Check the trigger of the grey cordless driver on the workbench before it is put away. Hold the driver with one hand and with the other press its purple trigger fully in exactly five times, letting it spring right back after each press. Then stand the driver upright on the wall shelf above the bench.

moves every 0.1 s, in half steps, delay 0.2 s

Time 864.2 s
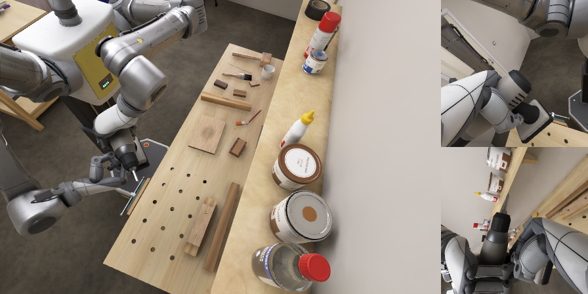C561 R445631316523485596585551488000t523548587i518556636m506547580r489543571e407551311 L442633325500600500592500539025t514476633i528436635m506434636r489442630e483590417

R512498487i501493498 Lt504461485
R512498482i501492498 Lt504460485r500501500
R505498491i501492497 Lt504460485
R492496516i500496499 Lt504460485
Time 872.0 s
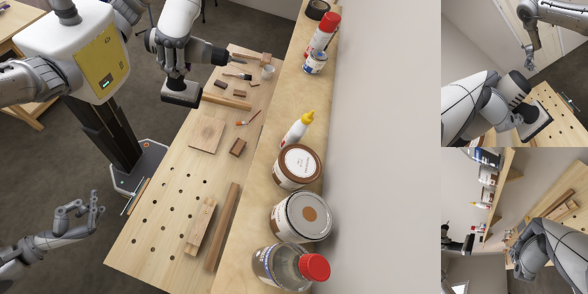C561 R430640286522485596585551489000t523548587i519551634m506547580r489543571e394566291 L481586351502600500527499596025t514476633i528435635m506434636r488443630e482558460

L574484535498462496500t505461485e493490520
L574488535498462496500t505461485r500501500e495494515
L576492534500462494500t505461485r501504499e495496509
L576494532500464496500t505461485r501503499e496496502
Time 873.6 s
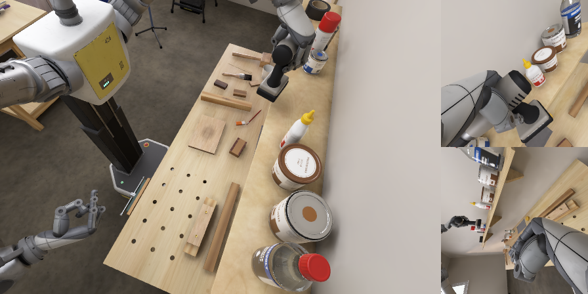C561 R430640286522485596585551489000t523548587i519551634m506547580r489543571e393566291 L558594372504600503421501561025t514476633i528435635m506434636r488443630e484560460

L561538486501488497500t504461485e516570405
L540528486500496496500t504461485e511560420
L520520492t504461485i496521491e507550437
L504508498501500497500t504461485e501536454
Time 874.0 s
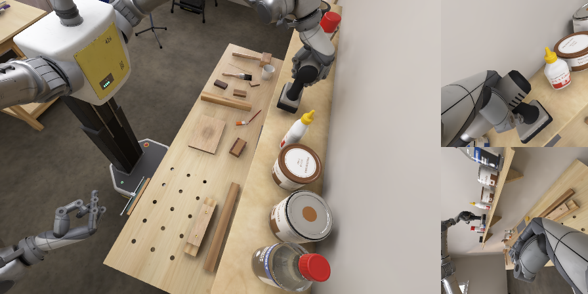C561 R431640286522485596585551489000t523548587i519551634m506547580r489543571e393566291 L574603370503600504413501549025t514476633i526435635m506434636r488443630e488571444

Lt504461485e500522468
Lt504461485
Lt504461485
L490494506504500498500t504461485
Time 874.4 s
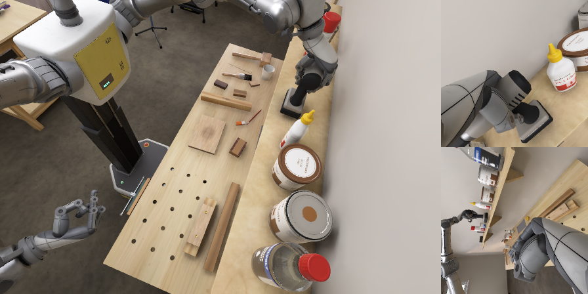C561 R430640286522485596585551489000t523548587i519551634m506547580r489543571e393566291 L578607368504600504412502548025t514476633i527435635m506434636r488443630e489577439

L491494506t504461485
L491494506t504461485i495520492
L490498506t504461485
L490502508t504461485
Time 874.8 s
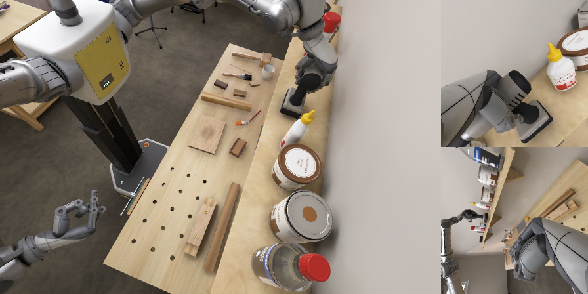C561 R431640286522485596585551489000t523548587i519551634m506547580r489543571e393566291 L578607368504600505412501548025t514476633i527435635m506434636r488443630e489577438

L491502510t504461485
L491504510502500499500t504461485
L492504507t504461485
L491504506t504461485
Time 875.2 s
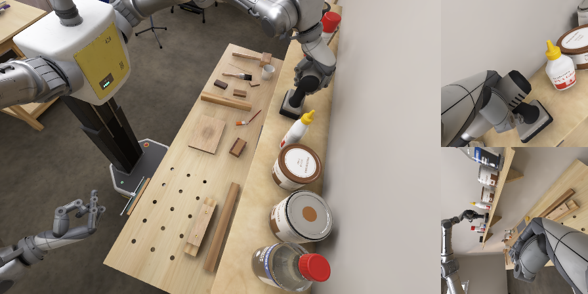C561 R430640286522485596585551489000t523548587i519551634m506547580r489543571e393566291 L578609368504600505412501548025t514476633i528435635m506434636r488443630e489577439

L491504506t504461485
L491508506t504461485
L493492505t504461485
Lt504461485
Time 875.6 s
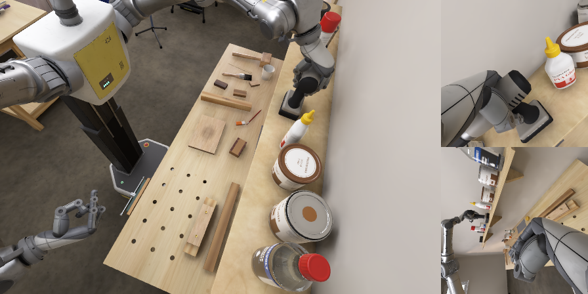C561 R430640286522485596585551489000t523548587i519551634m506547580r489543571e393566291 L577610368505600505412501548025t514476633i528435635m506434636r488443630e490577440

Lt504461485
Lt504461485
Lt504461485
L491492510t504461485
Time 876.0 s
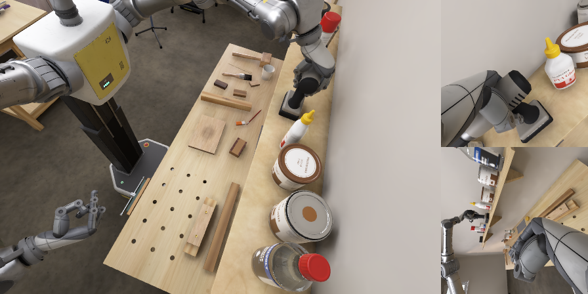C561 R431640286522485596585551489000t523548587i519551634m506547580r489543571e393566291 L578610368504600506412501548025t514476633i528436635m506434636r488443630e490578439

L491500510t502477494i496511496m500507497r500501500
L492500507500500500500t500498500i500501500m500501500r500501500
L492500507500500500500t500501500i500499500m500499500r500499500
L493500505
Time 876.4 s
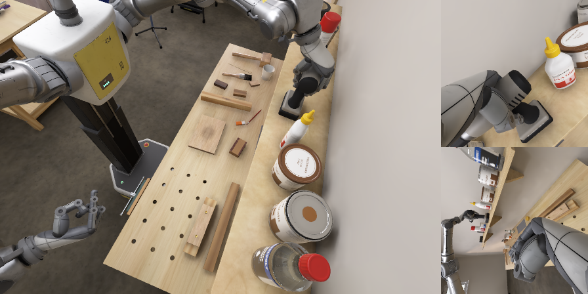C561 R430640286522485596585551489000t523548587i519551634m506547580r489543571e393566291 L577610368504600505412501548025t514476633i528435635m506434636r488443630e490577440

L493498505t500500499m500499500r500499500
L495496504i500499500r500499500
Lt499503500i501496500m500496500r500495500
L494494507t499504500i500488499m500490499r500490500
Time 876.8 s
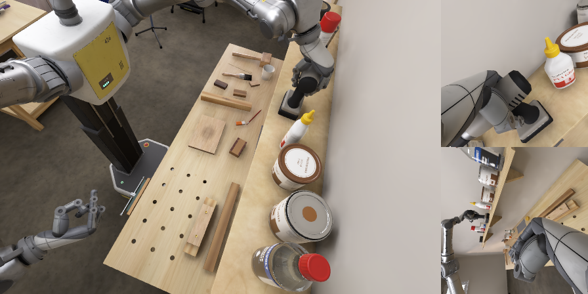C561 R430640286522485596585551489000t523548587i519551634m506547580r489543571e393566291 L577610368504600505412501548030t514479633i528433635m506432636r488441630e490577440

L494492507499500498500t499506501i498486500m500488499r500486501
L496490506t499506500i498487500m500488499r500483501
L498484505496500495500t499507501i497489501m500489500r500481501
L498476505493500488500t499508500i498490500m500489500r501482500
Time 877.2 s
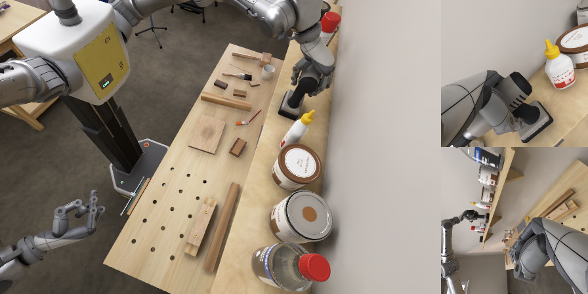C561 R430640286522485596585551489000t523548587i519551634m506547580r489543571e393566291 L577609368505600505412502548043t513483633i528423635m506423635r488432630e490577440

L497464508490500480500t498509500i499489500m500489500r501484500
L491452510486500476500t498510500i499489500m500489500r500487500
L486442512484500472500t498511500i500489500m500489500r500488500e482452552
L478438515482500471500t498510500i500490500m500490500r500490500e477448555
